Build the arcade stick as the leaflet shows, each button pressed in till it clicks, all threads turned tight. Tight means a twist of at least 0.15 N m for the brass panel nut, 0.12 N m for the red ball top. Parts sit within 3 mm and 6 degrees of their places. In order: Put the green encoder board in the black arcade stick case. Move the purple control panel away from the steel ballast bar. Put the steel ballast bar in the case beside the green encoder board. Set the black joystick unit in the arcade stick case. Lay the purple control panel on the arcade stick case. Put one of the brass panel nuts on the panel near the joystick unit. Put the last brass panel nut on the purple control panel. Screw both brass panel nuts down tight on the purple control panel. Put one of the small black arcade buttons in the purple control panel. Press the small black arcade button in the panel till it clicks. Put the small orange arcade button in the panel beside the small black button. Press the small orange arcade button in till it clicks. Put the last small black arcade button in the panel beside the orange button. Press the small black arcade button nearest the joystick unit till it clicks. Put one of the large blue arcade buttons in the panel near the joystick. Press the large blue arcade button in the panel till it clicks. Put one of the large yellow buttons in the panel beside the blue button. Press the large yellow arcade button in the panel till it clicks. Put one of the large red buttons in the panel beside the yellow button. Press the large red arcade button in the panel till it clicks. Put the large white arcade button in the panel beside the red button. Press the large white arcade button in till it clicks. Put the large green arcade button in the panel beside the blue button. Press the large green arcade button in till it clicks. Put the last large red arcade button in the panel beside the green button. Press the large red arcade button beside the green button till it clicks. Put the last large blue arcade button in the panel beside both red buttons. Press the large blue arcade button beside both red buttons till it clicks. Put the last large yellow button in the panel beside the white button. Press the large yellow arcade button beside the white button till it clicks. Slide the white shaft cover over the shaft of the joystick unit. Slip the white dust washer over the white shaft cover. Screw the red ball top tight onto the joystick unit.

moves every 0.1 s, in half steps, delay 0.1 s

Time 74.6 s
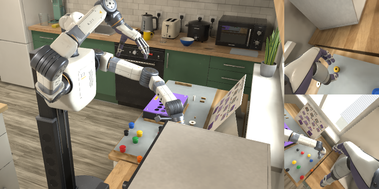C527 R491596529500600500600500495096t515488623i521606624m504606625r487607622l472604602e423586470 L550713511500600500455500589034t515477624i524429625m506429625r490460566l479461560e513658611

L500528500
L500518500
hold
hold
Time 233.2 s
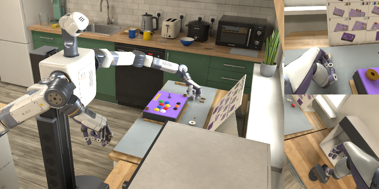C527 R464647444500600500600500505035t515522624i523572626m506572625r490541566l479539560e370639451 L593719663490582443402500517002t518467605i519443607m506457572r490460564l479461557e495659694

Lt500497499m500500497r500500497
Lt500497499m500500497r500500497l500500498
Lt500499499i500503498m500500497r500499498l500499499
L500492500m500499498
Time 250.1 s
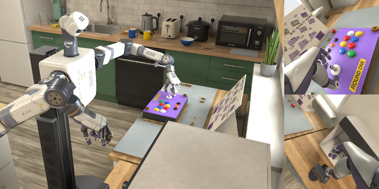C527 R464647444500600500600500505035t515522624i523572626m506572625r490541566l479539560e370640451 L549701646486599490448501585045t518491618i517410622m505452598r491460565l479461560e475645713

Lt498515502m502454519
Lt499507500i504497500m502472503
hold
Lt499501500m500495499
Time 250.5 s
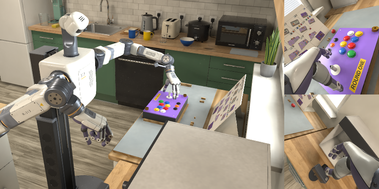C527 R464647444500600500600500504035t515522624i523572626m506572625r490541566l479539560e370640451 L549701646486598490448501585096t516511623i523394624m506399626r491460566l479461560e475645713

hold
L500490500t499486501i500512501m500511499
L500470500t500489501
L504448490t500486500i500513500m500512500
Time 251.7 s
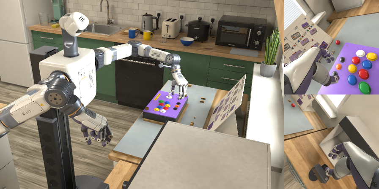C527 R464647443500600500600500504035t515522624i523572626m506572625r490541566l479539560e370640451 L556691622491599493446501584049t515485624i524421625m506420625r491460566l479461559e490644702

L533524391504496494500t500501500i499500500m500501500r500500501l500500501
L533524391504496494500i500499500
L533526391506498492500t500501500i500499500
L531524391506498492500e555502410
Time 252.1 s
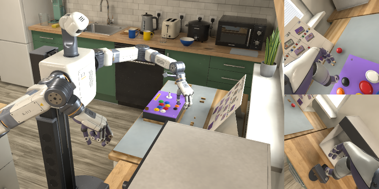C527 R464647444500600499600500504035t515522624i523572626m506572625r490541566l479539560e370640451 L563696598495600496444500583048t515485624i523422625m506422625r490460567l479461560e503646688

L531524393504498494500e549498408
Re496494502 L529528401504496494500r500500499e543504411
L525538417
L516544441502498496500
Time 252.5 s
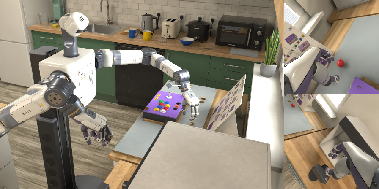C527 R464647443500600499600500505035t515522624i523572626m506572625r490541566l479539560e370640451 L569700580498600499443500582048t515485624i524421625m506422625r490460567l479461560e513647670

L509544472
L504534492
L500518502
hold
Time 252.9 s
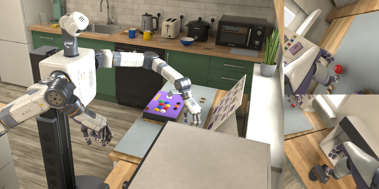C527 R464647444500600500600500505035t515522624i523572626m506572625r490541566l479539560e370639451 L571709572500600500443500582048t515485624i524421625m506422625r490460566l479461560e515651662

hold
hold
L498516496
L498532494
L498542494
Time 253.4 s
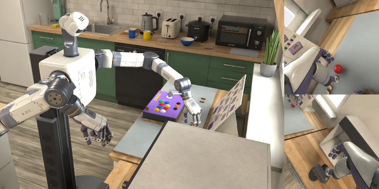C527 R464647444500600500600500505035t515522624i523572626m506572625r490541566l479539560e370639451 L571710572500600500443500582048t515485624i524421625m506422625r490460566l479461560e515651662

L500536498
L500524500
hold
L500500500
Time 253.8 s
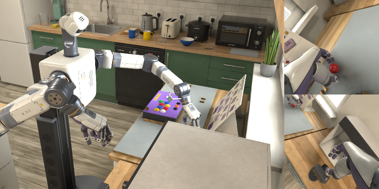C527 R464647443500600500600500504035t515522624i523572626m506572625r490541566l479539560e370639451 L571717572500600500443500582048t515485624i524421625m506422625r490460566l479461560e515655661

hold
hold
L500500500t500488500i500512500m500512500
L500502500
Lt500492500i500508500m500507500
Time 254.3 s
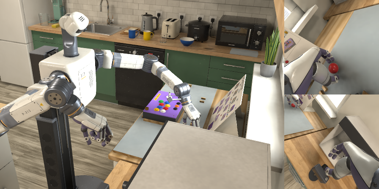C527 R464647444500600500600500504035t515522624i523572626m506572625r490541566l479539560e370639451 L571717571500600500443500582048t515485624i524422625m506422625r490460566l479461560e515655661

Lt500497499i500500499m500500499l500500499
Lt501492498i499502499m500501499r500500497l500500497
Lt501487497i499505499m500505498l501500497
Li499505499r500500497
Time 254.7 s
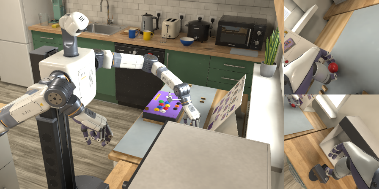C527 R464647444500600500600500505035t515522624i523572626m506572625r490541566l479539560e370639451 L571717572500600500443500582030t515476624i524431625m506431625r490460565l479461559e515655661

L500496500t501487497i500507498m500507498r500500497l501499497
L500476502i500508498
L498452508r500500497l500500498e500472514
L491430530500498500500i499507499r500500497l500500498e493460538
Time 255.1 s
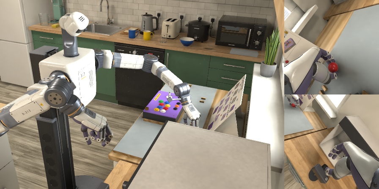C527 R464647444500600500600500504035t515522624i523572626m506572625r490541566l479539560e370639451 L571716572500600500443500582028t515475624i524432625m507432625r491460561l479460555e515654661

L482422559500496500500e482458565
L473432589500494500500r499499498l500499498e469466587
L467452607500492500500e457472597
L466468615500492500500
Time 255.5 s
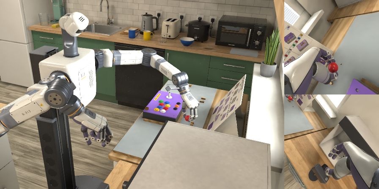C527 R464647443500600500600500504035t515522624i523572626m506572625r490541566l479539560e370639451 L568702581500600500441501581028t515475624i524432625m507432625r490460558l479460553e512647672

L466472617500492502500r500499499l500499498
L466472617500492502500
L464472617502492502500
L464472617502492500500r500499499
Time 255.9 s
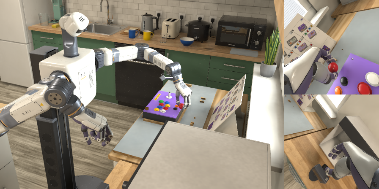C527 R464647444500600500600500505035t515522624i523572626m506572625r490541566l479539560e370639451 L561696604500600500436500577028t515475624i524432625m507432625r490459557l478459551e500644691

L466472617500492500500
L466474615500492502500
L465474613500492502500
L467476607500492502500
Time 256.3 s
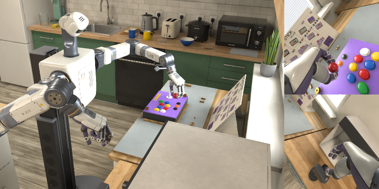C527 R464647444500600500600500505035t515522624i523572626m506572625r490541566l479539560e370639451 L554691627501600500432501573028t515475624i524432625m507432625r490458556l478458551e484642707

L471482595500492500500
L482496565
L489508534
L498510512
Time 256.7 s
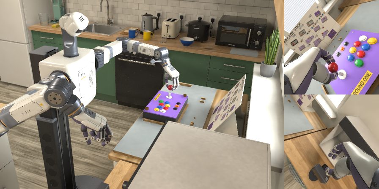C527 R463647444500600500600500505035t515522624i523572626m506572625r490541566l479539560e370639451 L549687645501600500428501570028t515475624i524432625m507432625r490458556l478458551e470641715

hold
hold
L498500500
hold
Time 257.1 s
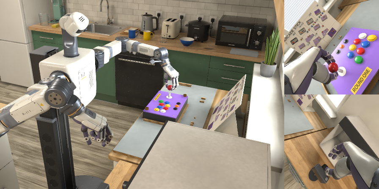C527 R464647443500600500600500504035t515522624i523572626m506572625r490541566l479539560e370639451 L548689646500600500429500570028t515475624i524432625m507432625r490458556l478458551e468641716

L498506500
L498514502
L498520502502502502500
L500518502502506502500
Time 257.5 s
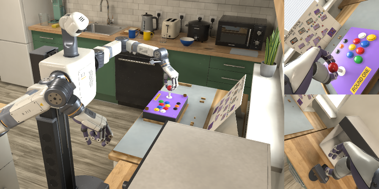C527 R464647444500600500600500504035t515522624i523572626m506572625r490541566l479539560e370639451 L548690646500600500429500570028t515475624i524432625m507432625r490458556l478458551e468641716

L502514500500516500500
L502506500498528500500
L500506500500536500500
L502506502500540500500
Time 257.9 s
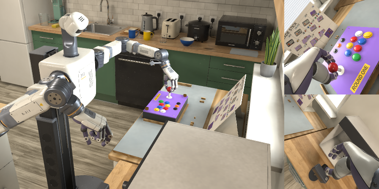C527 R463647443500600500600500505035t515522624i523572626m506572625r490541566l479539560e370639451 L548692647500600500436500577028t515475624i524432625m507432624r490458556l478458551e469642716

L502504502500542500500
L502504502500542500500
L500504500500542500500
L500504500500542502500
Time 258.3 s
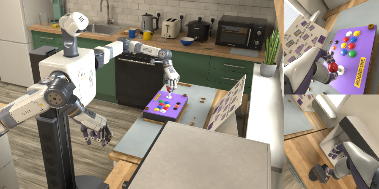C527 R463647443500600500600500505035t515522624i523572626m506572625r490541566l479539560e370639451 L548692647501600500458500591028t516475624i524432625m507432624r490458556l478458551e472642714

Re500502500 L502504502500540502500e528496485
L502506502502538500500
L502504502502528500500
hold
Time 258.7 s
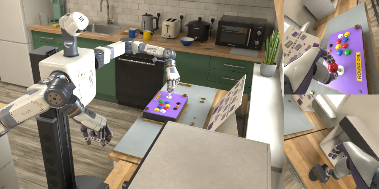C527 R463647443500600500600500504035t515522624i523572626m506572625r490541566l479539560e370640451 L548692647500600500483500599027t516475624i524432625m507432624r490458556l478458551e477642712

hold
L500504500500502500500t500487497m499505499r500499499
hold
hold
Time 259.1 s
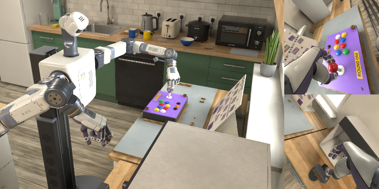C527 R463647443500600500600500504035t515522624i523572626m506572625r490541566l479539560e370640451 L548692647500600500490500599027t516475624i524432625m506432624r490458556l478458551e478642711

hold
hold
Lt500494499i500503499m500503499
L500498502t500501500i500501500m500501500
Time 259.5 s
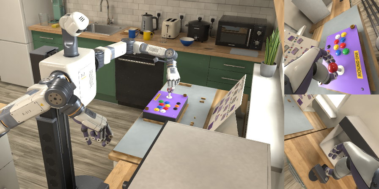C527 R464647443500600500600500505035t515522624i523572626m506572625r490541566l479539560e370640451 L548693647500600500490500600028t515474624i524432625m506432625r490457556l478458550e479642711

Lt500502500i500498500m500498500
Lt500504500i500496500m500496500
Lt500507500i500493500m500493500r500501502l500501501
L498500502i500493500m500493500r500502506l501502505
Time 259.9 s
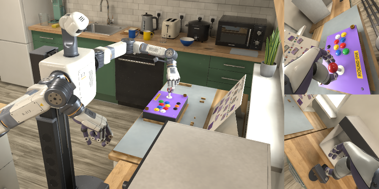C527 R464647443500600500600500505035t515522624i523572626m506572625r490541566l479539560e370640451 L548692647500600500490500600033t514477624i524429625m506430625r490457556l478458550e479642711

L498498510t501504500i500496500m500496500r500501504l500501504
L491496520r500503504l501502504
L463496519498496500500r500501505l500501504
L438498504
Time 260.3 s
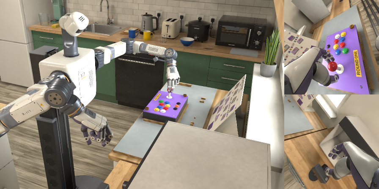C527 R464647444500600500600500505035t515522624i523572626m506572625r490541566l479539560e370640451 L548692648500600500490500600044t515483624i524423625m506423625r490459560l478460555e477642711

L453500467500494500500m501505499l500499503
L496500440500494500500m501505499r500500502l501500502
L540502449500494502500m500501500
L566504486500494502500
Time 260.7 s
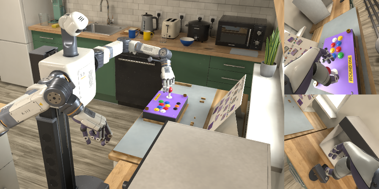C527 R463646444500600499600500504035t515522624i523572626m506572625r490541566l479539560e370640451 L540691644501600500487500599045t515483624i524423625m506424625r490460565l479461559e473642714

L574502508500494500500
L571500516500494498500t495498500
L551502538500496498500t493493500
L520502563500496500500t495493500
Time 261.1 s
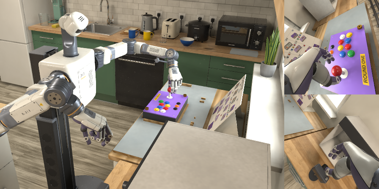C527 R463647444500600499600500505035t515522624i523572626m506572625r490541566l479539560e370640451 L553692644500600500482500598049t517488624i524423625m506424625r490460566l479461560e482643708

L471500547500494498500t499498500
L430498510500494498500t501500500
L407498485500494500500t502501500
L409500481500494502500i500506500
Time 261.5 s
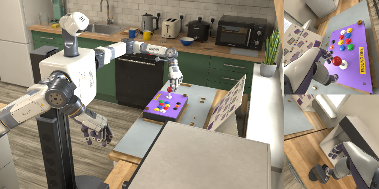C527 R464647444500600500600500504035t515522624i523572626m506572625r490541566l479539560e370640451 L551692651501600500479500598046t514482624i523418626m506424625r490460566l479461560e476642712

L453502459500494502500i500505500
L506502440500494500500i500501500m501505499
L549502456500496500500m500501500
Re500502500 L566502494500496502500e543498477
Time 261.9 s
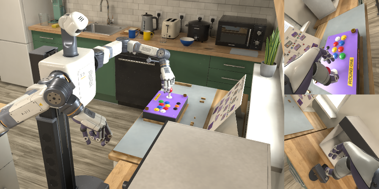C527 R463646444500600500600500504035t515522624i523572626m506572625r490541566l479539560e370640451 L541692643501600500475500597043t515482624i524424626m506424625r490460566l479461560e472642714

L571500516500494500500
L569498522500494498500
L547502545500494498500t493493499
L512504566500494500500t496493499
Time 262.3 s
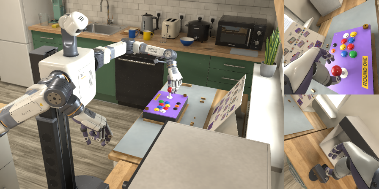C527 R463647444500600499600500505035t515522624i523572626m506572625r490541566l479539560e370640451 L553692644500600500471500596049t517488625i524424626m506424625r490460566l479461560e480642710

L465500545500494500500t499498500
L430496502500494498500t501500500
L411498475500496498500
L411500469500496502500t501501500
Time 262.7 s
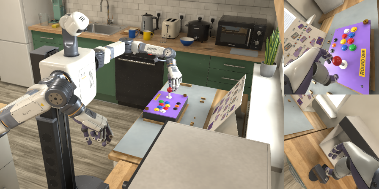C527 R464647444500600500600500504035t515522624i523572626m506572625r490541566l479539560e370640451 L551692651501600500467500594046t514482624i523418626m506424625r490460566l479461560e474642713

L457502453500496502500i500506499
L510500440500494500500i500501500m501506499
L553502462498494500500m501501500
L566502502500494502500
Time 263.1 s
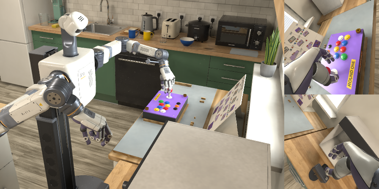C527 R463647444500600500600500504035t515522624i523572626m506572625r490541566l479539560e370640451 L541692643501600500464500593043t515483624i524425625m506424625r490460566l479461560e471641715

L569502526500494502500m500499500
L565498530500494498500
L540500549498494498500t494493500
L504502566500494500500t496494500
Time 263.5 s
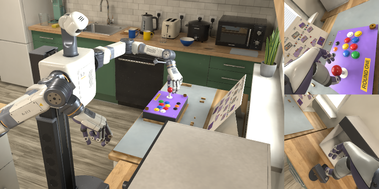C527 R463647444500600500600500505035t515522624i523572626m506572625r490541566l479539560e370640451 L554692645500600500460500592049t517487624i524424626m507424625r490460566l479461560e478643711

L461502541500494500500t499498500
L430498494500496498500t501500500
L415498463500496498500
L417500457502496502500t501501500
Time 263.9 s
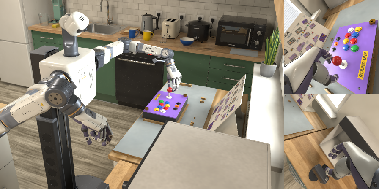C527 R464647444500600500600500504035t515522624i523572626m506572625r490541566l479539560e370640451 L550692652501600500456501590046t514482624i523418626m506424625r490460566l479461560e471642715

L462500449500494502500i500506499
L518500443500494500500i500502500m500506499
L557502468500494500500i499500500m500501500
L564504508500494502500i500499500
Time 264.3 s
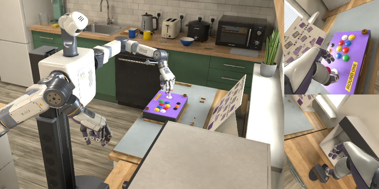C527 R463647444500600500600500504035t515522624i523572626m506572625r490541566l479539560e370640451 L542692642501600500453500588043t515483624i524425625m506424625r490460566l479461560e470642715

Re500502500 L565500532500494500500e526498485
L561498540500494498500e524498489
Re498498502 L536500555498496498500t493494499e496498504
L498504568500496500500t496493499
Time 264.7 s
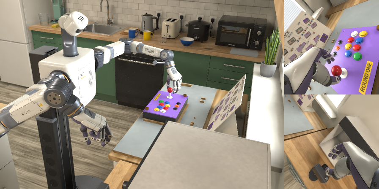C527 R463646444500600499600500505035t515522624i523572626m506572625r490541566l479539560e370640451 L553692645500600500449500586049t517488625i524424625m506424625r490460566l479461560e476642712

L457502535500494500500t499498500
L432498486500494500500t501500500
L418496452500494500500
L420500446500496500500
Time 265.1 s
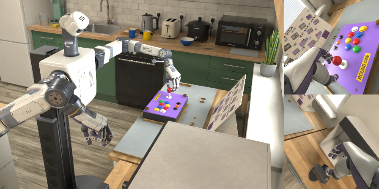C527 R464647444500600499600500504035t515522624i523572626m506572625r490541566l479539560e370640451 L550692652501600500446500584046t514482624i523418626m506424625r490460566l479461560e469641716

L466500443500496500500i500507500
L524500445500494500500i500502500m500506499
L561500476500494502500m500501500
L565504518500494502500i500499500
